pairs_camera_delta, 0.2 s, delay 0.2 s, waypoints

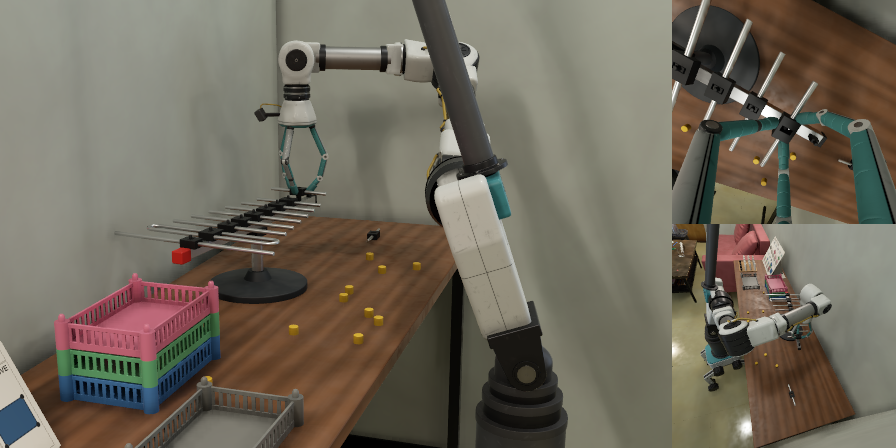R -86 -79 2038, 0 97 24, 42 -22 88, 28, tips 0 -13 197, 20 12 199, -20 11 199. Base. Camera 597, 0 -97 -24

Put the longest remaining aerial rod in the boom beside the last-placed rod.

position x=+0 y=+12 z=+3 rotation rx=+0.0 ry=+0.3 rz=+0.0 grip=-15 thumb thumb_x=+0 thumb_y=+16 thumb_z=-5 index index_x=-30 index_y=-12 index_z=-11 middle middle_x=+30 middle_y=-11 middle_z=-11 | base forward=+0 left=+0 turn_left=+0.0
